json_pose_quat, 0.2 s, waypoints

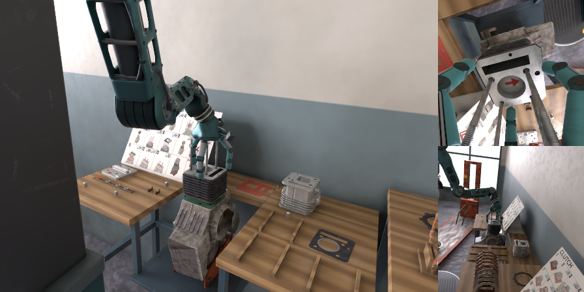R 502 21 149, 0 0 -100, -59 80 0, 112, tips 0 -69 153, 53 31 153, -54 31 154. Base. Camera -235 -293 485, 89 33 -32, 37 -93 4
{"arm": {"position": [0.502, 0.021, 0.149], "rotation": [0.001, -0.312, 0.950, 0.002], "gripper": 0.112, "thumb": [0.000, -0.069, 0.153], "index": [0.053, 0.031, 0.153], "middle": [-0.054, 0.031, 0.154]}, "base": [0.000, 0.000, 0.000]}

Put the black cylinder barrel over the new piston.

{"arm": {"position": [0.502, 0.021, 0.174], "rotation": [-0.001, -0.314, 0.949, 0.001], "gripper": 0.124, "thumb": [0.000, -0.073, 0.153], "index": [0.056, 0.033, 0.153], "middle": [-0.063, 0.036, 0.153]}}
